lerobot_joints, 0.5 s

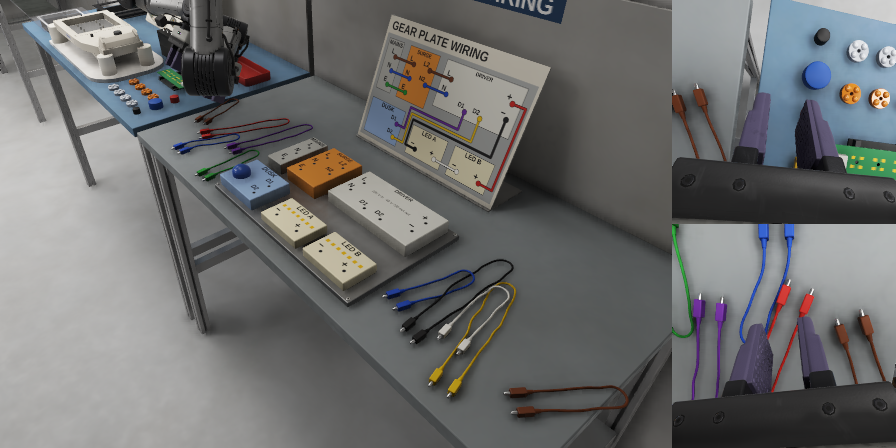R joints -22 24 -48 124 20 -115 45, 36 -126 108, -51 -11 -85, -21 98 0, 25. L joints 2 32 -76 125 47 -100 83, 28 87 135, -61 0 -79, 0 100 0, 26. Torso joints 605. Base. Camera -532 -1385 714, 48 62 -62, 78 -62 -1
{"right_j1.pos": -22.5, "right_j2.pos": 23.9, "right_j3.pos": -48.0, "right_j4.pos": 123.6, "right_j5.pos": 19.9, "right_j6.pos": -114.7, "right_j7.pos": 44.9, "right_grip.pos": 27, "left_j1.pos": 2.5, "left_j2.pos": 32.1, "left_j3.pos": -75.6, "left_j4.pos": 125.0, "left_j5.pos": 47.4, "left_j6.pos": -100.1, "left_j7.pos": 83.3, "left_grip.pos": 27, "t1.pos": 604.7, "forward.pos": 0.0, "left.pos": 0.0, "turn_left.pos": 0.0}

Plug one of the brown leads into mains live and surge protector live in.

{"right_j1.pos": 4.0, "right_j2.pos": 21.4, "right_j3.pos": -70.1, "right_j4.pos": 100.1, "right_j5.pos": 50.1, "right_j6.pos": -114.7, "right_j7.pos": 53.9, "right_grip.pos": 27, "left_j1.pos": 0.4, "left_j2.pos": 33.5, "left_j3.pos": -69.7, "left_j4.pos": 119.0, "left_j5.pos": 54.5, "left_j6.pos": -93.2, "left_j7.pos": 82.7, "left_grip.pos": 27, "t1.pos": 605.1, "forward.pos": 0.0, "left.pos": -0.1, "turn_left.pos": 0.0}
